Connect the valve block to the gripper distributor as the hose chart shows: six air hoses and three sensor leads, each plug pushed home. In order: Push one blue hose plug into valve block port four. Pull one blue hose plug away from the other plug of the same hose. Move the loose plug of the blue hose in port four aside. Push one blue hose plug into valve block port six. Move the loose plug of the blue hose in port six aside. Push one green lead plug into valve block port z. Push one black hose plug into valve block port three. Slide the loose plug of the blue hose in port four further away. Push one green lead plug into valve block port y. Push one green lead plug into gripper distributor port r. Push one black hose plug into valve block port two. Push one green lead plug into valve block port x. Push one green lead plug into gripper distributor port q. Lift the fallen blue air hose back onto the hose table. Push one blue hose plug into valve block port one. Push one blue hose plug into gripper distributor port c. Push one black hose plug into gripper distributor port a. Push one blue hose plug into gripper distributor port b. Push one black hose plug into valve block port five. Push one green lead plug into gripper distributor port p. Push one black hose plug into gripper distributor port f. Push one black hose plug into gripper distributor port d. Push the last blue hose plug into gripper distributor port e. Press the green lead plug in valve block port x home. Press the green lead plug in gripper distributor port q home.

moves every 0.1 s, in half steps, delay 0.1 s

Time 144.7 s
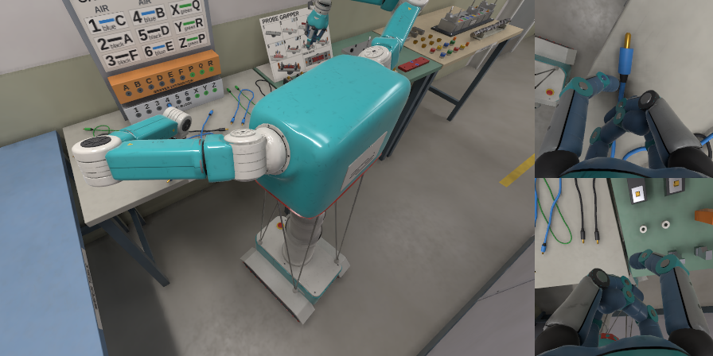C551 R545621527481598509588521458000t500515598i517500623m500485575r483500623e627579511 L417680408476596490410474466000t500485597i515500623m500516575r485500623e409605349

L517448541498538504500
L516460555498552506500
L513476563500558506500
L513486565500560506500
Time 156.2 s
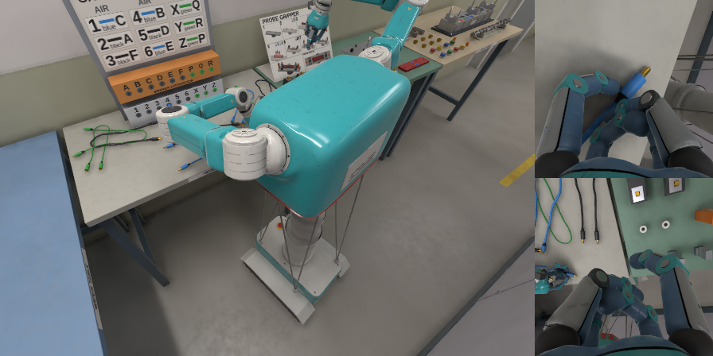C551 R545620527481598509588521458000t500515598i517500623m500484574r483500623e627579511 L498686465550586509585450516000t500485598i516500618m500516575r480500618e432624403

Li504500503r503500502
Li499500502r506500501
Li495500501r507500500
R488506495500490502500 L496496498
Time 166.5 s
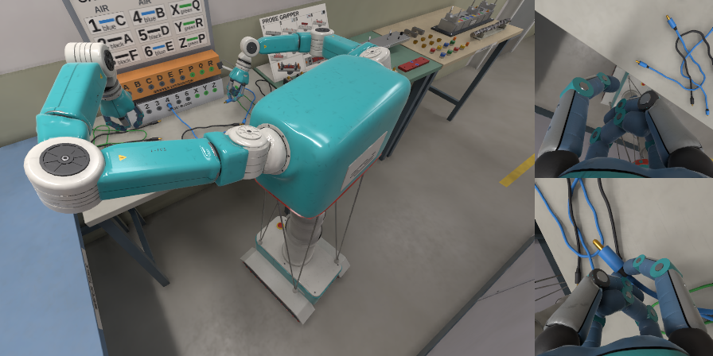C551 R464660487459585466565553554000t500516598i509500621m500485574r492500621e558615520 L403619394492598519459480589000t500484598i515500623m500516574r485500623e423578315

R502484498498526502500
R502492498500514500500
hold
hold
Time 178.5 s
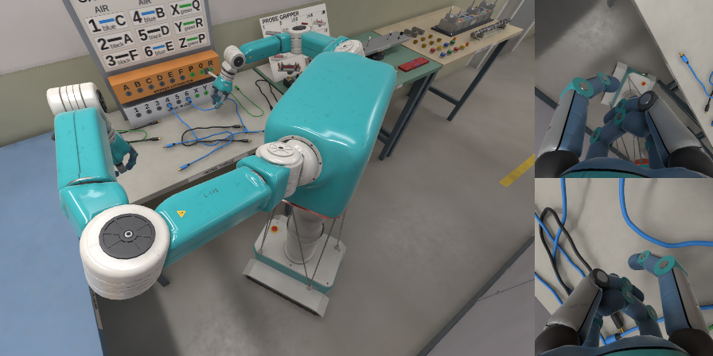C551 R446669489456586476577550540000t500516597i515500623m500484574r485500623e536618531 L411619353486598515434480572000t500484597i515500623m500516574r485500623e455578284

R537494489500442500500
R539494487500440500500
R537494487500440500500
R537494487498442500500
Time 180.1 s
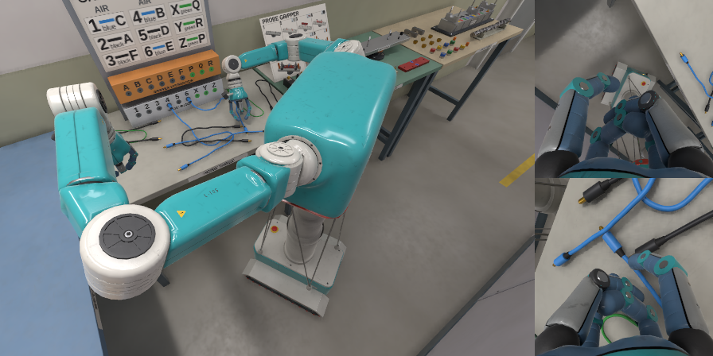C551 R474678476517586453471550581000t500516598i515500623m500484574r485500623e533625528 L411619353486598515434480572000t500484598i515500623m500516573r485500623e455578284

hold
hold
R504502496
R505508492
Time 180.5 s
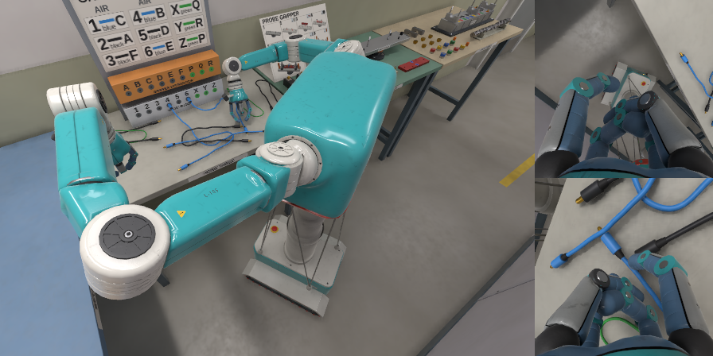C551 R474679476517586453471550582000t500516597i515500623m500484574r485500623e534626528 L411619353486598515434479572000t500484597i515500623m500515574r485500623e455578284

R509512487
R509514485500502500500
R507518485
R505520488
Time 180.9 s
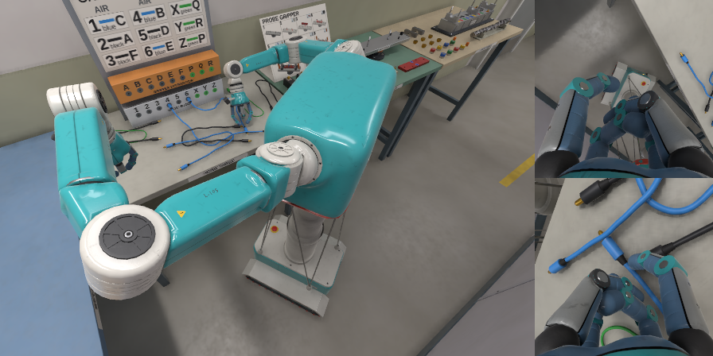C551 R476682473517586453472550582000t500516598i515500623m500484574r485500623e534627527 L411619353486598515434479572000t500484598i515500623m500516574r485500623e455578284

R505518490
R503514492i499500500
hold
Ri501500501
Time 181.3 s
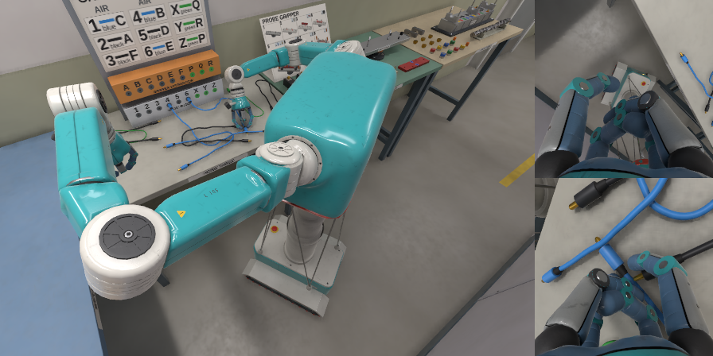C551 R476686471516586452472550582000t500516598i514500623m500484573r486500623e534629527 L411619353486598515434479572000t500484597i515500623m500515574r485500623e455578284

Ri502500501r499500501
Ri504500502r498500502
R502506498i505500503
R502508498i506500503r497500503
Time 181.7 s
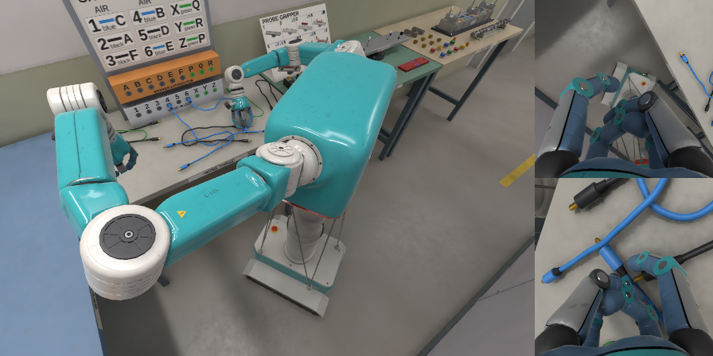C551 R476686471516586452472550582000t500516597i514500623m500484574r486500623e534629527 L411619353486598515434479572000t500484597i515500623m500515574r485500623e455578284

R502512498i507500503r496500502
hold
Ri502500500r499500500
Rr498500500
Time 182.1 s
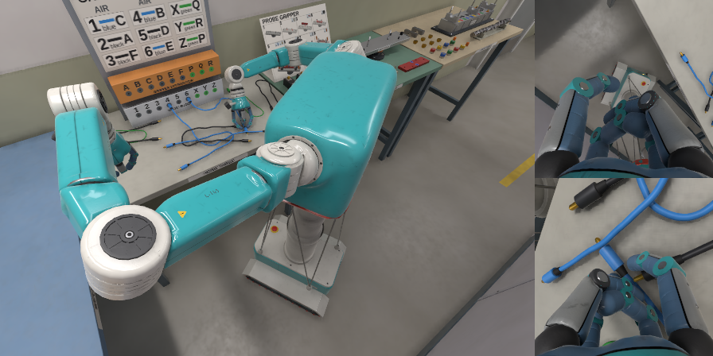C551 R476686471516586452472550582000t500516598i514500623m500484574r486500623e534629526 L411619353486598515434479572000t500484598i515500623m500516573r485500623e455578284

Ri504500501r498500501
Ri493500500r507500500
Ri490500497r510500497
Rr509500498
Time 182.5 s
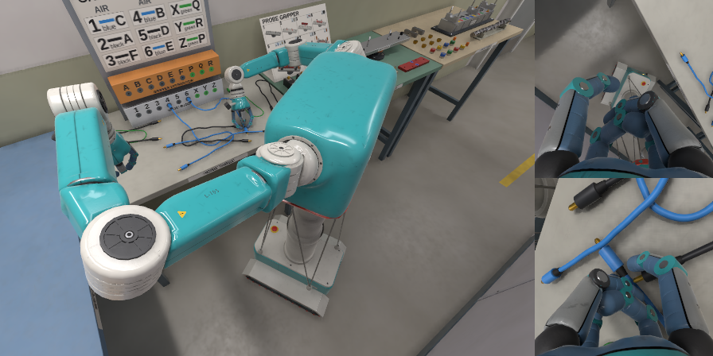C551 R476686471516586452472550582000t500516597i513500622m500484574r486500622e534629526 L411619353486598515434479572000t500484597i515500623m500515574r485500623e455578284

Ri497500499r503500500
Ri501500501r499500502
Ri502501502r498501502
Ri503501502r496501502
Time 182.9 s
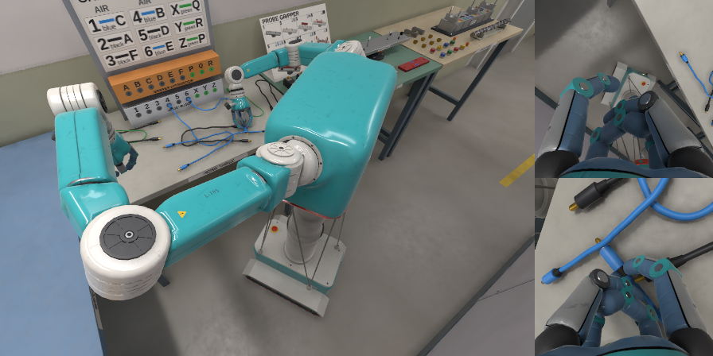C551 R476686471516586452472550582000t500516598i509500621m500484574r491500621e534629526 L411619353486598515434479572000t500484598i515500623m500516574r485500623e455578284

hold
Lm500501505
hold
hold
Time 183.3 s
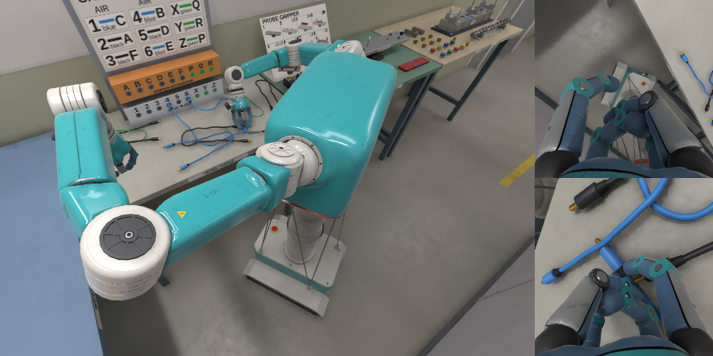C551 R476686471516586452472550582000t500516597i508500621m500484574r490500621e534630526 L411619353486598515434479572000t500484597i515500623m500515574r485500623e455578284

hold
Rt500507487i490500495r510500496
Ri486500491r514500491
hold
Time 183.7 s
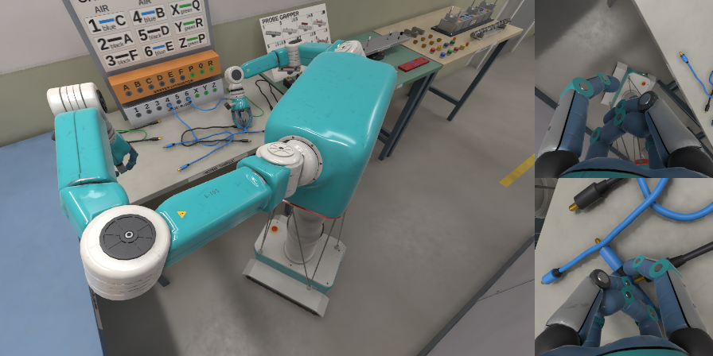C551 R476686471516586452472550582000t500516597i508500621m500485574r490500621e534630526 L411619353486598515434479572000t500484597i515500623m500515574r485500623e455578284

Rt500508488i487500492r513500492
hold
Ri488500493
Rr512500493
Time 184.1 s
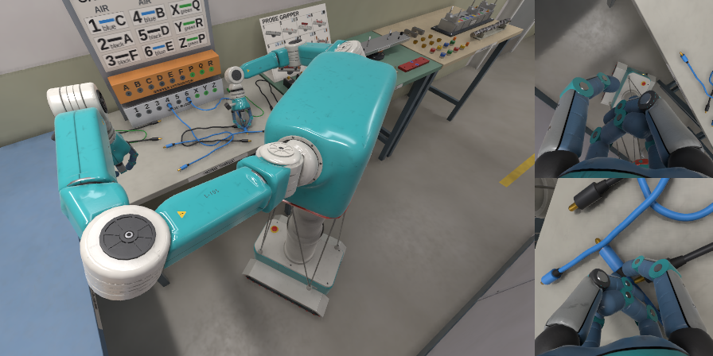C551 R476686471516586452472550582000t500516598i507500620m500484574r491500620e534630526 L411619353486598515434479572000t500484598i515500623m500516573r485500623e455578284

hold
Ri489500493
hold
hold
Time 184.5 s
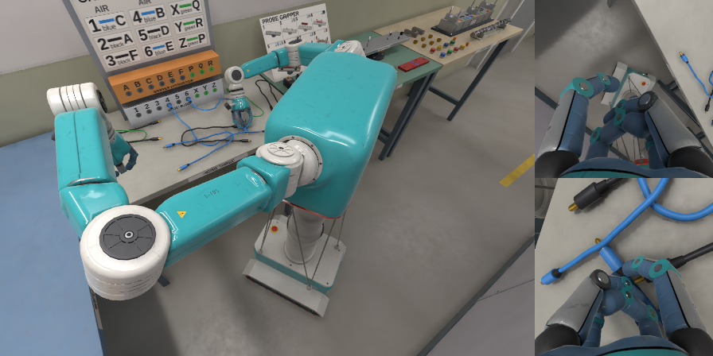C551 R476686471516586452472550582000t500516597i507500620m500485574r491500620e534630526 L411619353486598515434479572000t500484597i515500623m500515574r485500623e455578284

R502500502
R504492504502498500500
R504490504500496500500
hold
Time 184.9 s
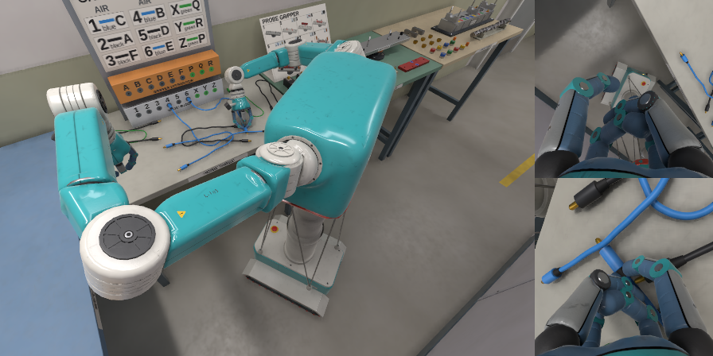C551 R476686471517587453471550582000t500516597i508500620m500485574r491500620e534629527 L411620353486598515434480572000t500484597i515500623m500515573r485500623e455578284

Ri488500492r513500492
Ri487500492
Ri505500499r495500499
Ri507500500r493500500
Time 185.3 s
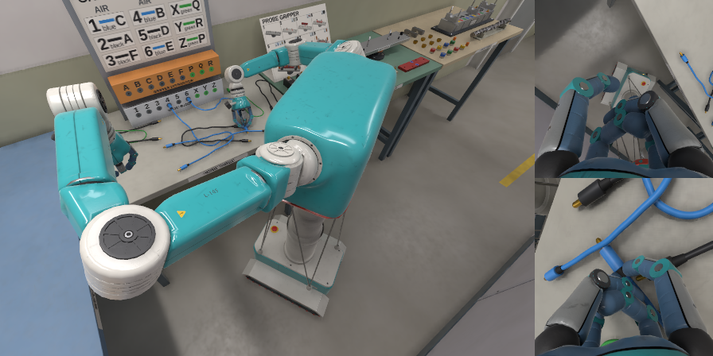C551 R477685471517586453470550581000t500516598i508500620m500484574r491500620e534629527 L411619353486598515434479572000t500484597i515500623m500515574r485500623e455578284

Rr493500499
Ri508500500r492500500
Ri504500502r497500502
Ri501500502r501500502
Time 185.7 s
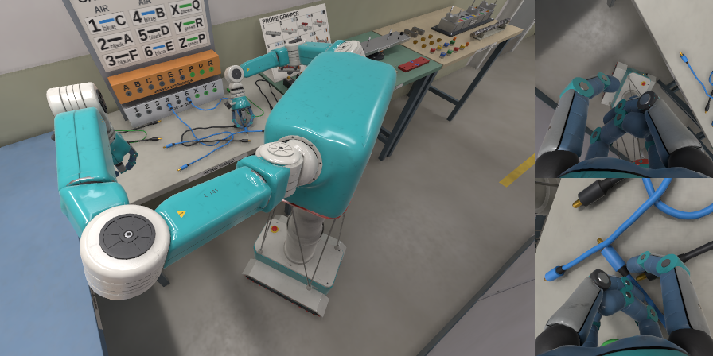C551 R477685471517586453470550581000t500516597i514500620m500485574r484500619e534629527 L411619353486598515434479572000t500484597i515500623m500515574r485500623e455578284

Rt500507488i498500502r504500502
Ri498500502r503500502
hold
hold
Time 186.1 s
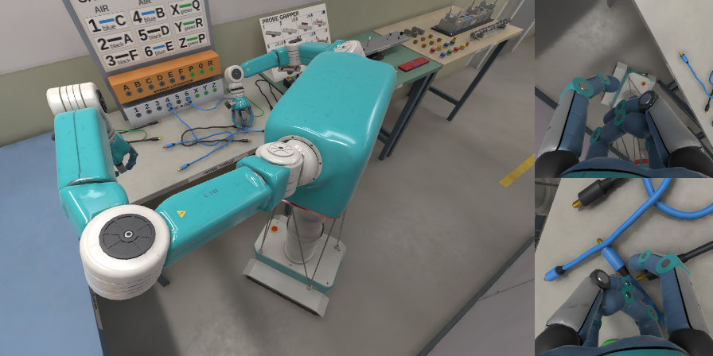C551 R477685471517586453470550581000t500516597i515500622m500485574r485500622e534629527 L411619353486598515434479572000t500484598i515500623m500516573r485500623e455578284

hold
R502502500
R502504500
R502506500
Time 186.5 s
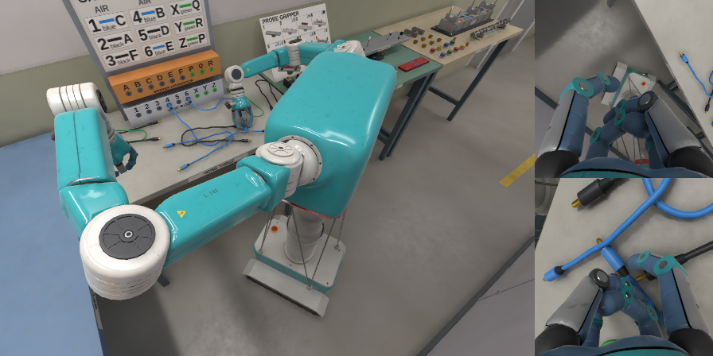C551 R477686471517586453470550581000t500516597i515500623m500484573r485500623e534629527 L411619353486598515434479572000t500484597i515500623m500515574r485500623e455578284

R502508500
Ri501500501r500500501
R502508500
Rt500508488i502500502r499500502
Ri503500502
Ri493500500r507500500
Ri487500495r512500495
hold
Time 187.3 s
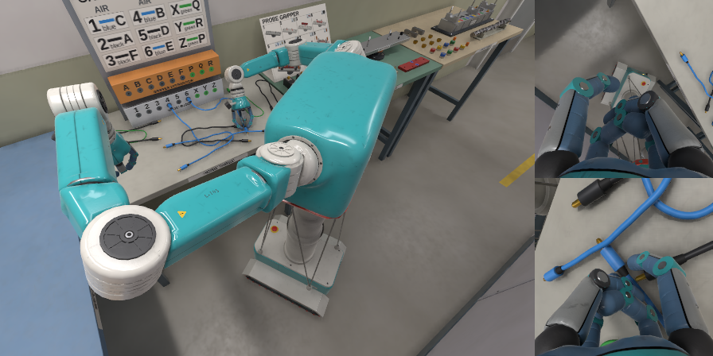C551 R476686471517586452470551581000t500516598i512500624m500484573r487500624e534629526 L411619353486598515434479572000t500484597i515500623m500515574r485500623e455578284

Ri496500497r505500497
Ri499501500r502501500
Ri501501500r501501500
Ri502501501r499501501
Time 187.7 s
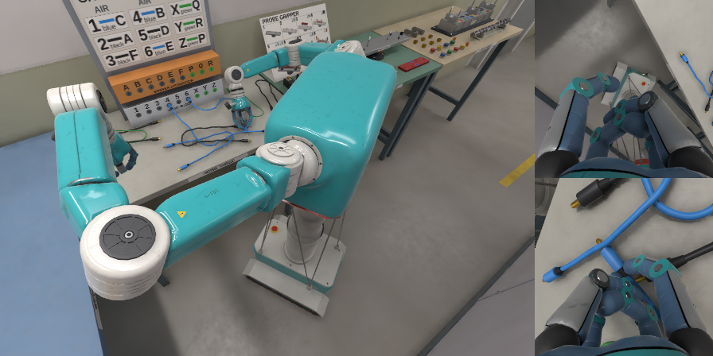C551 R476686471517586452470551581000t500516598i509500622m500484573r491500622e534629526 L411619353486598515434479572000t500484597i515500623m500515573r485500623e455578284

hold
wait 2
Rt500507487i486500491r514500491 Lm500501505
hold
Rt500507488
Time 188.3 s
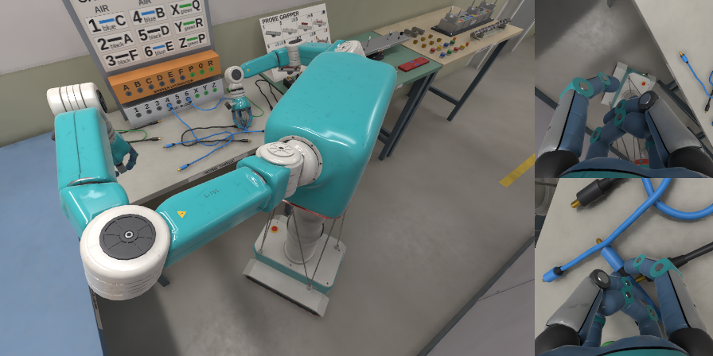C551 R477686471517586452470551581000t500516597i509500621m500485574r491500621e534629526 L411619353486598515434479572000t500484597i515500623m500515573r485500623e455578284

Ri487500492
hold
Rr513500493
Ri487500493
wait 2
R502498502
R504488504500496500500
R515474513500482500500
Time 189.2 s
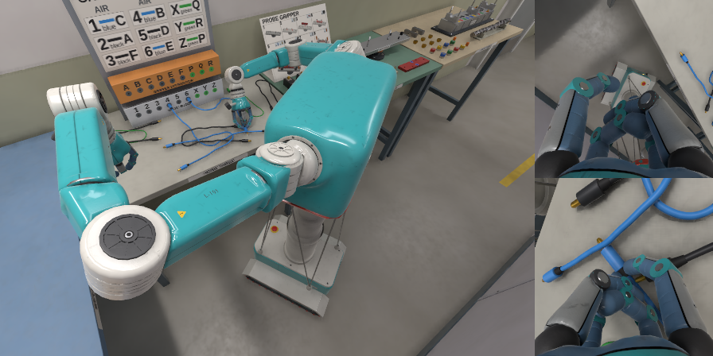C551 R477686471517586452470551581000t500516597i509500621m500485574r492500621e534629527 L411619353486598515434479572000t500484597i515500623m500516573r485500623e455578284

R528462522498468498500t500507487r513500492
R542462523496458498500
R552468518496454496500t500508488
R561474513498452496500r514500491
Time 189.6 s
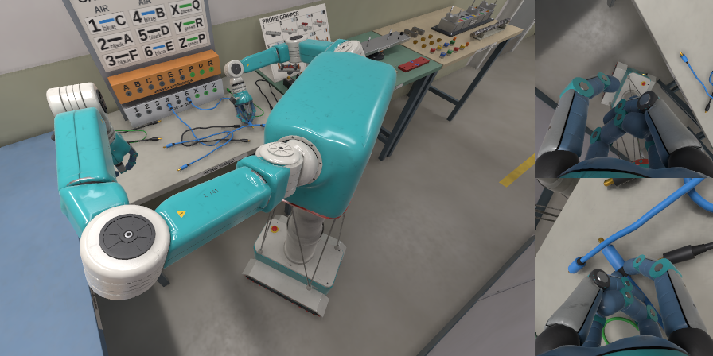C551 R484679476530585457451552570000t500516597i509500621m500484573r492500621e535625529 L411619353486598515434480572000t500484597i515500623m500515573r485500623e455578284

R569478509498452498500
R573484506498452498500
R575492504500454498500
R574506502500454500500
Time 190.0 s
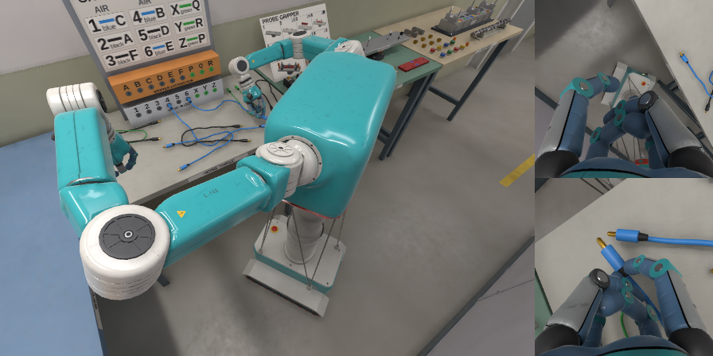C551 R499675479544584470430554548000t500516597i509500621m500484574r492500621e540622531 L411619353486598515434479572000t500484598i515500623m500516573r485500623e455578284

R574518502502454502500
R573528504502456504500
R569534505502460504500
R558532503500472502500
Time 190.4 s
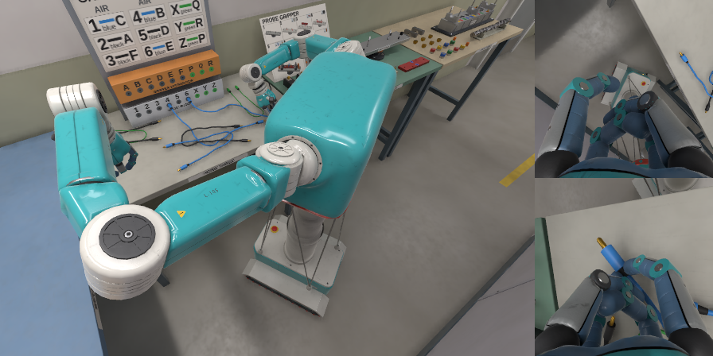C551 R513679480550586485418552525000t500516597i509500621m500485574r492500621e544624533 L411619353486598515434480572000t500484597i515500623m500515573r485500623e455578284

R544526503500484500500
R530518502500490500500
R518510503
R510502501
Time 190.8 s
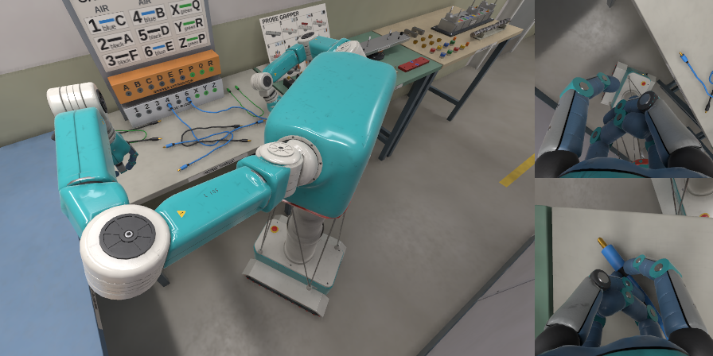C551 R524686481550586493415551512000t500516598i509500621m500485573r492500621e550626534 L411619353486598515434480572000t500484597i515500623m500515573r485500623e455578284

hold
R502500500
Rt500507487
Ri502500499r499500499
Ri507500500r493500500
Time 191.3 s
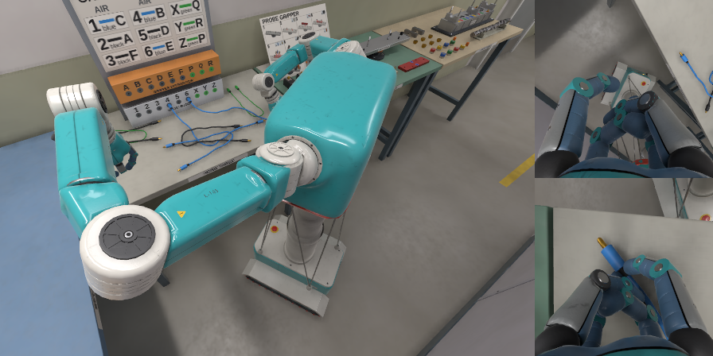C551 R524686481550586493415551512000t500516597i509500621m500485573r492500621e550626534 L411619353486598515434479572000t500484597i515500623m500515573r485500623e455578284

Rr493500500
Rt500507487i507500499r493500499
Ri507500499r493500499
Rt500507488i507500500r493500500
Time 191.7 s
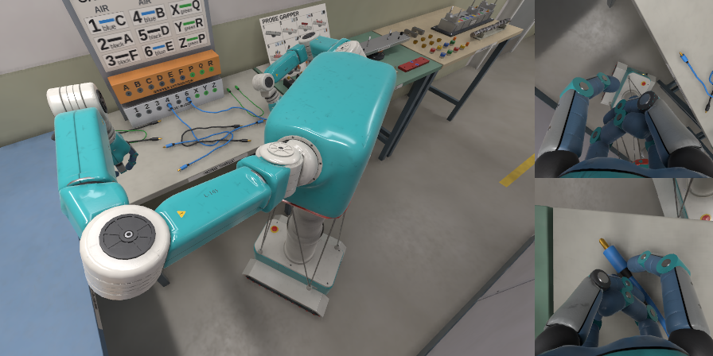C551 R524686481550586493415551512000t500516597i515500620m500485573r485500620e550626534 L411619353486598515434479572000t500484597i515500623m500515573r485500623e455578284

Ri501500502r498500502
Ri496500502r503500502
Ri493500501r507500501
Ri493500501r507500501
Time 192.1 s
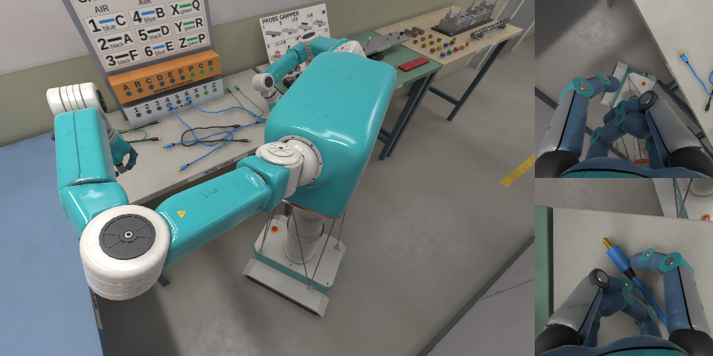C551 R524686481550586493415551512000t500516597i516500621m500484573r484500621e550626534 L411619353486598515434479572000t500484597i515500623m500516573r485500623e455578284

Ri493500500r507500500
Ri494500500r505500501
Ri497500501r501500501
Ri501500501r498500501
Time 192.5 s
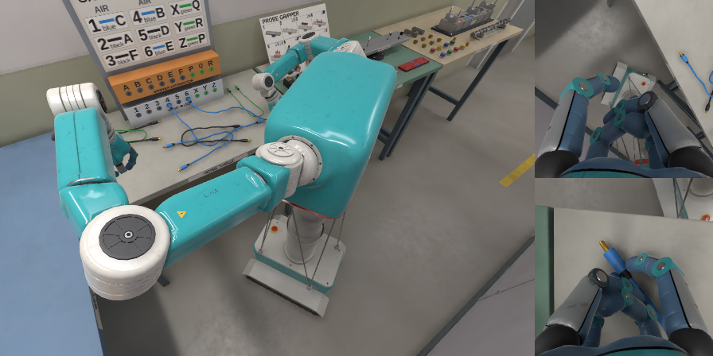C551 R524686481550586493415551512000t500516597i512500623m500484573r488500623e550626534 L411620353486598515434479572000t500484597i515500623m500515573r485500623e455578284

hold
R502500500
R496490502i506500500r494500500
R486476503500502500500i507500499r493500499
R475458508500516500500i505500499r496500499
R465448517500530500500i501500500r500500501
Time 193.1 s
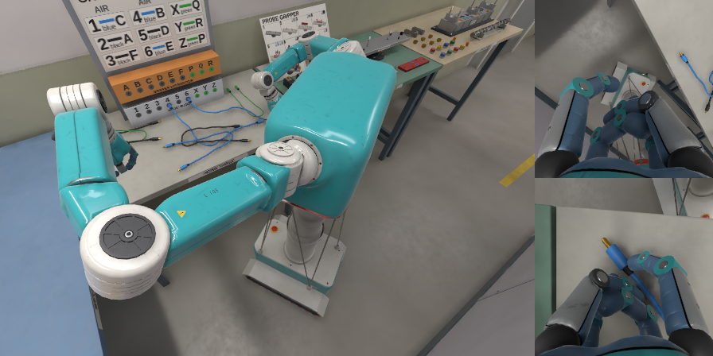C551 R522683482550586492415551513000t500516597i516500622m500484573r483500622e549623535 L411619353486598515434480572000t500484598i515500623m500516573r485500623e455578284

R475460516500532500500i498500501r502500501
R491482509
Rr502500500
R500498498500500500500
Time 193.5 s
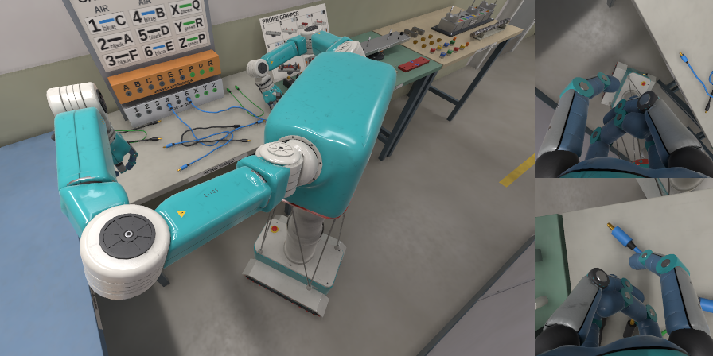C551 R517676484548586484419551528000t500516597i516500623m500484573r484500623e550620536 L411619353486598515434479572000t500484597i515500623m500515573r485500623e455578284

hold
R502498500
R500496502500504500500
R493486509500520500500
